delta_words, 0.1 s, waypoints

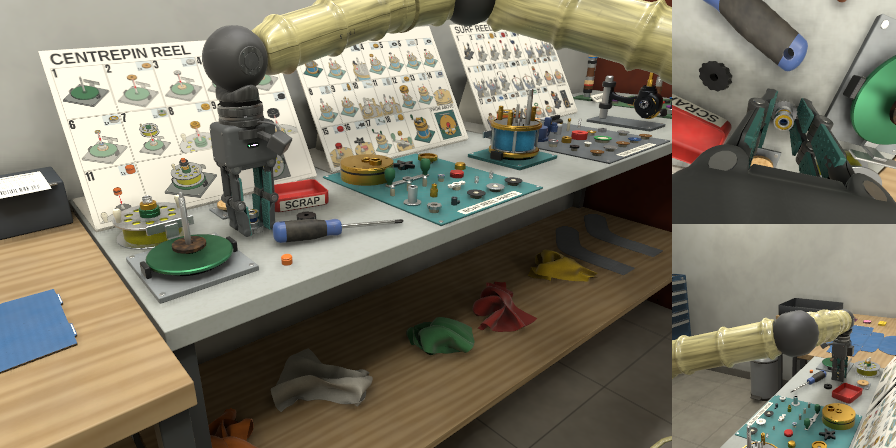R -138 290 717, 0 100 0, -80 0 -60, 29. Base. Camera 313, -1 39 92, 100 3 0

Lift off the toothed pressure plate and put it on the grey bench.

R down 2 tipaway 0 close 29 B500500500
